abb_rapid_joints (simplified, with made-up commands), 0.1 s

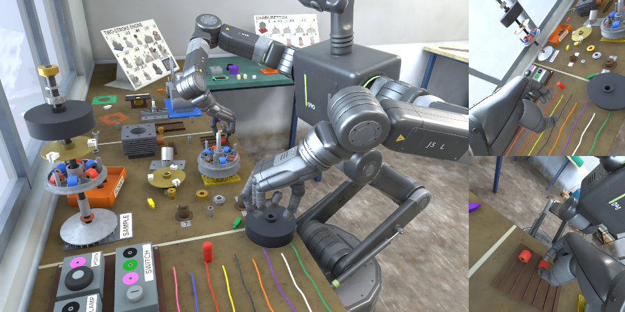R joints 124 44 -124 112 -46 83 61, 346 -201 29, 0 0 -100, -99 15 0, 5, tips 15 31 124, 16 59 125, 6 43 73, -10 41 65, -21 39 58. L joints 135 75 -109 97 112 -67 -20, 506 368 175, 0 0 -100, -77 64 0, 34, tips 15 -22 125, 24 -71 126, 6 -71 125, -10 -41 66, -21 -39 60. Torso joints 164. Base. Camera 779 758 555, -39 -78 -50, -90 44 1
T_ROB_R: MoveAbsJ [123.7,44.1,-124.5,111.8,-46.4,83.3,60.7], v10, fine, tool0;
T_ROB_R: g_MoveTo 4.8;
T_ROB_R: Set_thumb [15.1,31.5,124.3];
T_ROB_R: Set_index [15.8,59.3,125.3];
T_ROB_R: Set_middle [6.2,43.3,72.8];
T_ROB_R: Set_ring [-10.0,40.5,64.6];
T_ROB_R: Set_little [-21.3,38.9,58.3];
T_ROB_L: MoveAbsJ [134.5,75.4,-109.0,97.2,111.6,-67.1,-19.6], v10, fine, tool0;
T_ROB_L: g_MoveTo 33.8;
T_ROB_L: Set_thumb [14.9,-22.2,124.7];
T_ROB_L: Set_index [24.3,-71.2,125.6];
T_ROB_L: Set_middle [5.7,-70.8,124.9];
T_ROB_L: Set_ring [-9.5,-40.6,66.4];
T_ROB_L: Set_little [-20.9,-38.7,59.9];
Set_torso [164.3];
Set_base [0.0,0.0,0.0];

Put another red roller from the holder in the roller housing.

T_ROB_R: MoveAbsJ [123.9,44.1,-124.3,111.9,-46.1,83.5,60.9], v10, fine, tool0;
T_ROB_R: g_MoveTo 0.0;
T_ROB_R: Set_thumb [16.0,43.2,120.4];
T_ROB_R: Set_index [17.6,49.4,122.3];
T_ROB_R: Set_middle [6.2,43.3,69.8];
T_ROB_R: Set_ring [-10.0,40.5,61.6];
T_ROB_R: Set_little [-20.1,38.9,56.3];
T_ROB_L: Set_thumb [14.6,-22.0,124.7];
T_ROB_L: Set_index [24.2,-70.5,125.6];
T_ROB_L: Set_middle [5.7,-70.4,124.9];
T_ROB_L: Set_ring [-9.6,-40.6,65.5];
T_ROB_L: Set_little [-20.7,-38.6,60.0];
